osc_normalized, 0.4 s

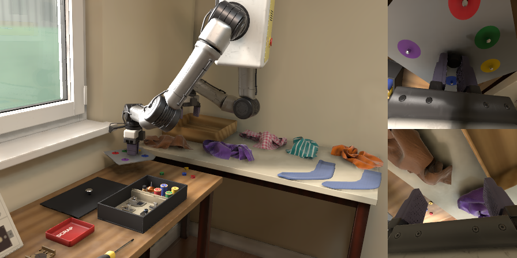R 291 -313 198, 0 1 -100, -62 -78 -1, 94. L 428 73 102, 0 0 -100, 5 -100 0, 19. Base. Camera -171 1535 638, 22 -94 -26, -97 -24 6

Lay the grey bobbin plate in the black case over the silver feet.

[0.000, 0.000, 0.000, 0.000, 0.000, 0.000, -1.00, -0.088, 0.206, 0.078, 0.004, 0.003, -0.449, 1.00, 0.000, 0.000, 0.000]
